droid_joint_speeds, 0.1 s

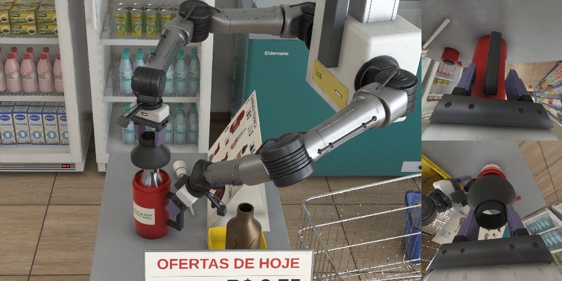R joints 95 12 -102 70 98 -81 -166, 613 -29 332, 0 0 -100, 69 -73 0, 53. L joints 83 24 -124 93 -132 27 -129, 551 42 134, 36 -42 -83, 76 65 0, 58. Torso joints 470. Base. Camera 958 1407 1281, -29 -79 -54, -95 32 4

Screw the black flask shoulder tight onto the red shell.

[0.00, 0.00, 0.00, 0.00, 0.00, 0.00, 0.00, 0.55, -0.05, -0.07, 0.00, -0.12, 0.02, -0.04, -0.02, 0.60, 0.000, 0.000, 0.000, 0.00]
